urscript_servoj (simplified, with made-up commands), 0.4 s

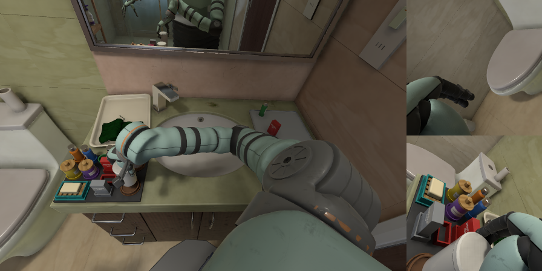R joints 38 40 -40 126 63 -111 87, 434 -115 124, 0 -1 -100, 97 22 0, 48, tips 13 9 105, 18 71 105, 4 70 105. L joints 120 77 -147 136 -164 69 -67, 399 329 137, 0 0 -100, -87 -50 0, 81, tips 13 10 103, 18 -89 104, 3 -90 105. Torso joints 275. Base. Head -46 45. Camera 97 -57 600, 42 -51 -75, -72 -69 7
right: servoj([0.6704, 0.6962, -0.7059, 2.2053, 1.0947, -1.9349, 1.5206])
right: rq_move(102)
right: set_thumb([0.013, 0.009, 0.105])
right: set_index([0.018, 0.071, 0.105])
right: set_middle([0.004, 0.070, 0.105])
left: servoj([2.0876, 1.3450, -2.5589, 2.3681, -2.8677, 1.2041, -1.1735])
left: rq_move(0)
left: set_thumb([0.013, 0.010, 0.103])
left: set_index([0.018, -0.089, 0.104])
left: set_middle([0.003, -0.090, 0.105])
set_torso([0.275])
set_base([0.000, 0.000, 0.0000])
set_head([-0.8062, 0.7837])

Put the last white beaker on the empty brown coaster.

right: servoj([0.6532, 0.6666, -0.7337, 2.1703, 1.0299, -1.8931, 1.5060])
right: rq_move(149)
right: set_thumb([0.014, 0.020, 0.104])
right: set_index([0.018, 0.064, 0.105])
right: set_middle([0.003, 0.066, 0.104])
left: servoj([2.0873, 1.3460, -2.5591, 2.3680, -2.8681, 1.2029, -1.1734])
set_base([0.000, 0.000, 0.0002])
